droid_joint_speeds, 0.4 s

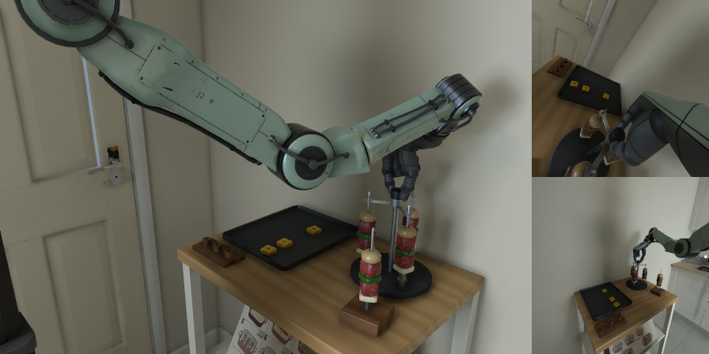R joints 22 47 62 38 -105 -77, 720 -126 229, -1 0 -100, 39 92 0, 11, tips 19 36 148, 21 77 149, 8 54 76, -14 51 67. Torso joints 791. Base. Camera -153 -614 584, 65 69 -32, 73 -69 -1

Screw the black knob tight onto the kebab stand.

[-0.01, -0.24, 0.47, -0.13, 0.21, 0.66, 1.00, 0.000, 0.000, 0.000, 0.000, 0.000, 0.000, 0.000, 0.000, 0.000, 0.000, 0.000, 0.000, 0.000, 0.000, 0.000, 0.000]
